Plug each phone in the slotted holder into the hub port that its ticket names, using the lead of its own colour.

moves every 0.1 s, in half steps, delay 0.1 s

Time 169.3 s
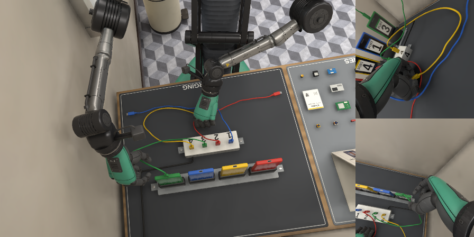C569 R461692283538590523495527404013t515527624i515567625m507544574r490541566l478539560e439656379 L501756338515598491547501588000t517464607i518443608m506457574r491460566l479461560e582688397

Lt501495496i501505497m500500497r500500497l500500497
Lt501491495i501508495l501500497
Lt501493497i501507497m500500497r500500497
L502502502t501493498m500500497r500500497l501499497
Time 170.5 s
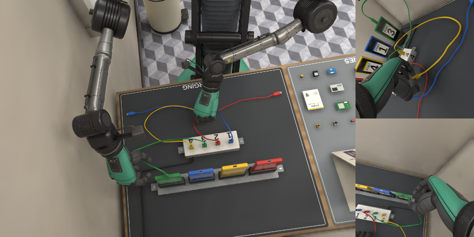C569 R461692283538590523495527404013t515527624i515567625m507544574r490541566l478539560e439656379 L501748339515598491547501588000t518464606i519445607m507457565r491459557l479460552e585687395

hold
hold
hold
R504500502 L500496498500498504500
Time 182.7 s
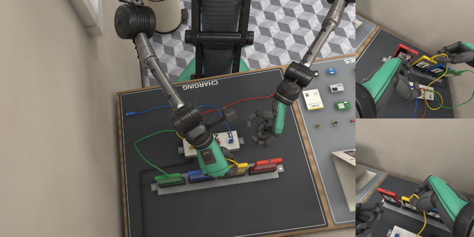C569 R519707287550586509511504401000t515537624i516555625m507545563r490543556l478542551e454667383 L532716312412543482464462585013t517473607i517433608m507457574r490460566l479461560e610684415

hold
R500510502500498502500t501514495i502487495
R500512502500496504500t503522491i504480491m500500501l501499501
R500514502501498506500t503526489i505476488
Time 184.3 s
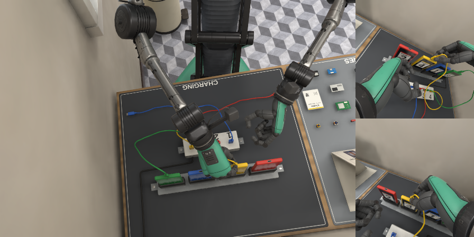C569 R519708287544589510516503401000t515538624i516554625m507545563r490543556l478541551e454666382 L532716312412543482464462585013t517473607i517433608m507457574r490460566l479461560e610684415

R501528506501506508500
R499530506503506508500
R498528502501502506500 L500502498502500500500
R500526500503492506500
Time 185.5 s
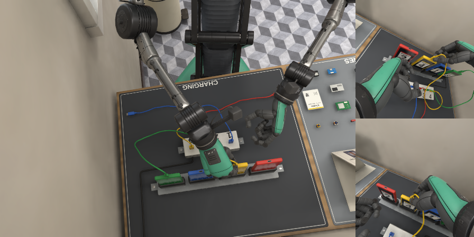C569 R519709287541591508517502401000t516538624i516554625m507545563r490543556l478541551e455666381 L532716312412544482464461585013t517473607i517433608m507457574r490460566l479461560e610684415

hold
R500524502
R500522502
R500516502
R502510502
R502506500
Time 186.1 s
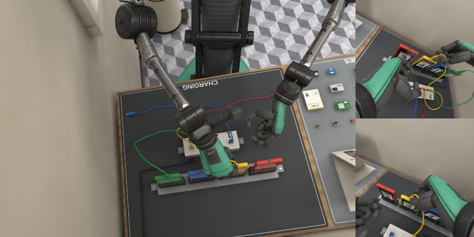C569 R519709287540591509517502401000t515538624i516554625m507545563r490543556l478541551e455666382 L532716312412544482464461585013t517473607i517433608m507457574r490460566l479461560e611684415

R502502500
R502498500
R502498500
R502498500
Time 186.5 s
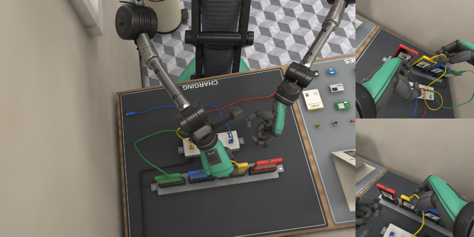C569 R520708287540591510517503402000t515538624i516554625m507545563r490543556l478541551e455666381 L532716312412544482464461585013t517473607i517433608m507457574r490460566l479461560e611684415

R500498500
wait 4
R500498500
hold
R500496500
hold
hold
hold
Rt503522491i504479490m500500501l500500501
Rt501508496i501493496m500500502r500500502
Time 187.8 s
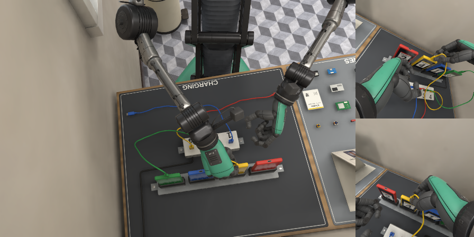C569 R520708287540591510517503402000t515538624i516554625m507545563r490543556l478541551e455666381 L532716312412544482464461585013t517473607i517433608m507457574r490460566l479461560e611684415

Rt500494500i499507500m499499506r500499505l501498504
Rt501490500i499512500m499499510r500497508l501498507
Rt501488501i499513501
Rt500492500i499508500r500499504
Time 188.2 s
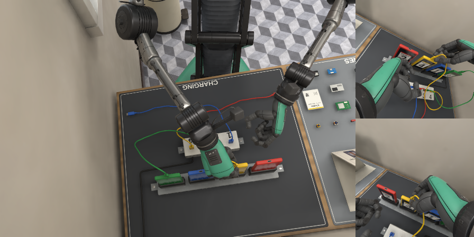C569 R520708287540591510517503402007t515531624i516562625m506544571r490541563l478539556e455665381 L532716312412544482464461585013t517473607i517433608m507457574r490460566l479461560e611684415

Rt500497500i500502500m500500502r500500502l500500502
Ri500499500
Rt500501500
Rl501500501
R498498500
R496492500
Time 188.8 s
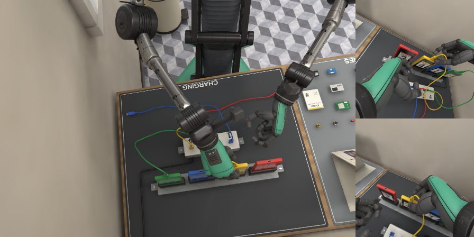C569 R520708287540591510517503402013t515527624i515567625m506544574r490540566l478539559e455665381 L532716312412544482464461585013t517473607i517433608m507457574r490460566l479461560e611684415

R492480499e488490495
R486466497
R480454502
R477444508
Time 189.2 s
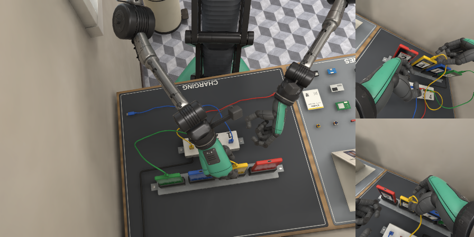C569 R518704287540591510517503402013t515527624i516566625m506544574r490540566l479539560e453664380 L533716312412544482464461585013t517473607i517433608m507457574r490460566l479461560e611684415

R477442516
R480446520
R484458522
R488472517
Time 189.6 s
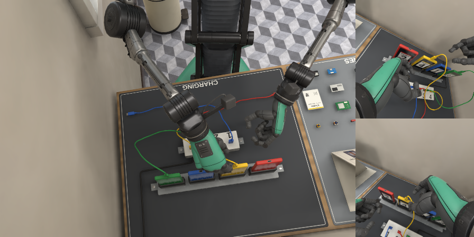C569 R514693289540591509517503401013t515527624i516566625m506544574r490540566l479539560e447663381 L532716312412544482464461585013t517473607i517433608m507457574r490460566l479461560e610684415

R495484511
hold
R500498500
hold
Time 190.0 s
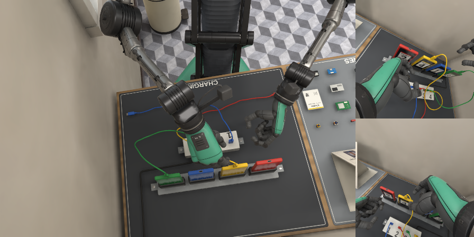C569 R512689292540591509517503401013t515527624i516566625m506544574r490540566l479539560e444663382 L532716312412544482464461585013t517473607i517433608m507457574r490460566l479461560e610684415

hold
R498500502500500502500
R489502507500498502500
R473506516498498504500e484516518
R450510529497496506500e475532534
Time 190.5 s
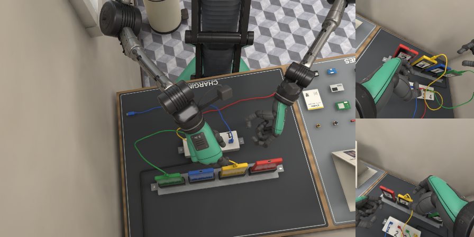C569 R511689292539592510517503402013t515527624i516566625m506544574r490540566l479539560e444663382 L532716312412544482464461585013t517473607i517433608m507457574r490460566l479461560e610684415

R427512541495496509500e466544549
R406512551491496513500e458546564
R387512561490498519500e453546577
R370506572490500527500e450542587
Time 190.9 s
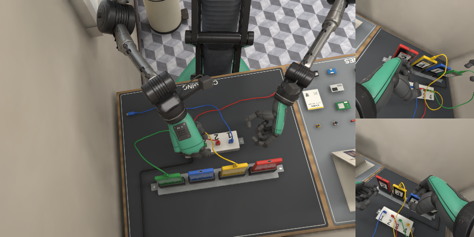C569 R497692299533594507519500402013t515527624i516566625m506544574r490540566l479539560e437671392 L532716312412544482464461585013t517473607i517433608m507457574r490460566l479461560e611684415

R359502583489500533500e448536593
R498500500500500500500
hold
hold
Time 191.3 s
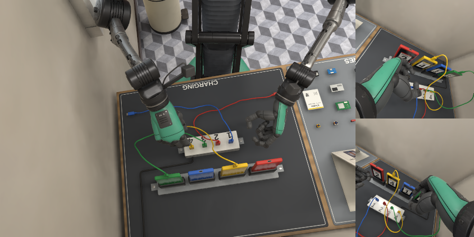C569 R486692305526597503519498402013t515527624i516566625m506544574r490540566l479539560e433675400 L533716312412544482464461585013t517473607i517433608m507457574r490460566l479461560e611684415

L496498502
hold
hold
Re518512502
R496498500e543526506
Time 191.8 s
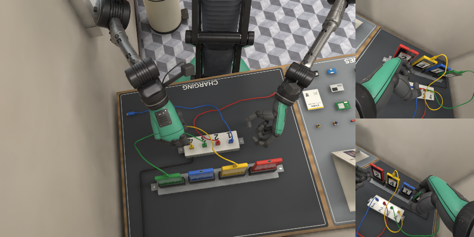C569 R486692306526597503520498402013t515527624i516566625m506544574r490540566l479539560e433675400 L533716312412544482464461585013t517473607i517433608m507457574r490460566l479461560e610684415

Re561532508
R502498500e567530508
R504498498e569526506
Re561520504
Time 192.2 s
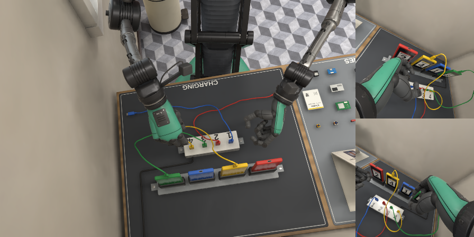C569 R485692306526596503519498402013t515527624i516566625m506544574r490540566l479539560e443681401 L532716312412544482464461585013t517473607i517433608m507457574r490460566l479461560e610684415

hold
hold
hold
hold
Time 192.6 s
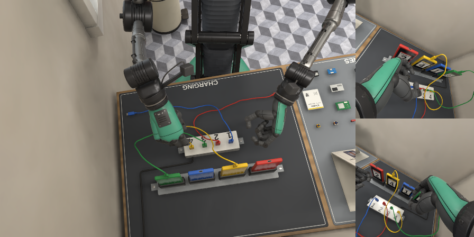C569 R486692306526596503520498402013t515527624i516566625m506544574r490540566l479539560e451683401 L532716312412544482464461585013t517473607i517433608m507457574r490460566l479461560e610684415

R500498500
Ri500501500
Rt500493502i499509502
Rt500480502i499523502
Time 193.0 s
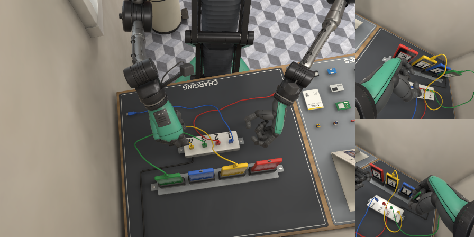C569 R486692306526597503520498402013t515527624i516567625m506544574r490540566l479539560e451683401 L532716312412544482464461585013t517473607i517433608m507457574r490460566l479461560e610684415

Rt500468500i500531499
Rt500468497i500529496
hold
hold
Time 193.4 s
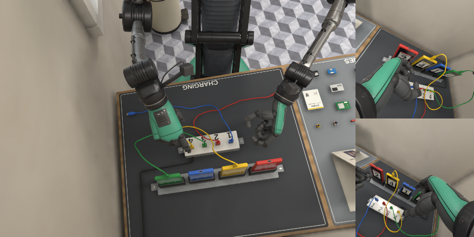C569 R486692306526597503520498402050t515503626i515593627m506544575r490540566l479539560e451683401 L532716312412544482464461585013t517473607i517433608m507457574r490460566l479461560e610684415

hold
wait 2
Lt501502503i499497505
Lt501511513i498486514
Lt500525517i498471516
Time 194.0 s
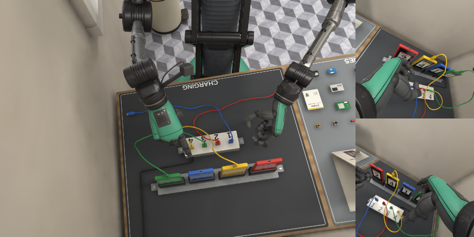C569 R486692306526597503520498402071t515488623i515605624m506544575r490540566l479539560e451683401 L532716312412544482464461585014t517473607i517433609m507457574r490460566l479461560e610684415

Lt498533513i499468510
Lt498527504i500480502
Lt498515499i500490498
Lt499507498
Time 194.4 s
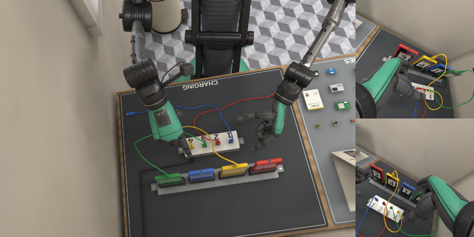C569 R486692306526597503520498402071t515488623i515605624m506544575r490540566l479539560e451683401 L532716312412544482464461585063t516506625i515398625m507457574r490460566l479461560e610684415

Li500495498
hold
R500500502t500507502i500491502 Lt500492501i500501500
R497500510498500496500t500513502i500486502 Lt500486501i500507500
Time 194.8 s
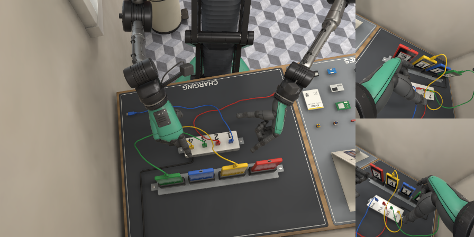C569 R486692306526597503520498402071t515488623i515605624m506544575r490540566l479539560e451683401 L532716312412544482464461585069t515512623i515399625m507457574r490460566l479461560e610684415

R492498521497500492500t500515500i500484496e482510522 Lt500483501i500510500
R486496539499500486500t500511497i500488492e465514539 Lt500486500i500507499
R479494556498498480500t500508492i501489485 Lt500486500i500508499
R471494577495498472500t500510486i501489486 Lt500487500i500511500
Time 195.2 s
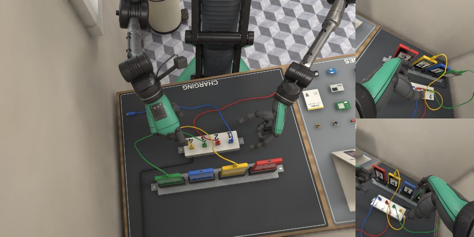C569 R484692310531595502519496402047t515504624i515587621m506544575r490540566l479539560e447685406 L532716312412544482464461585047t515495624i515410626m507457574r490460566l479461560e610684415

R468494589495496466500t501510485i502489491 Lt500487500i500512500
R463496598495496466500t501511489i501490497 Lt500490500i500512500
R461500596495498468500t502512495i501494500 Lt500491500i500512500
R458510584496498478500t501510498i501495500 Lt500493500i500511500
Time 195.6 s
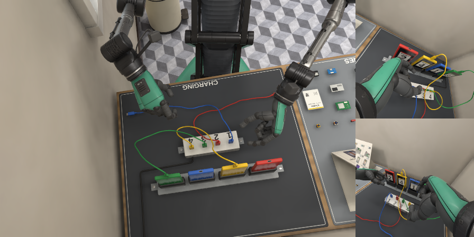C569 R477690329552585498518486403025t516517607i517571608m506544574r490540566l479539560e443691425 L532716312412544482464461585023t515479624i515424625m507457574r490460566l479461560e610684415

R454522568497498490500t500505500i500499500 Lt500499500i500504500m500500499r500500499l500500499
R448538549498498504500t499500499i500496498m500500499r500500499l500500499e494498563 Lt500502500i500502500m499500500r499500500l500500499
R445552533498500518500t499496500i500497500m500499500r500500501l500499500 Lt500501500i500501500r500500501l500500499
R444562519499500528500t500502500m500499500l500499500 Lt500496499i500506499r500500499
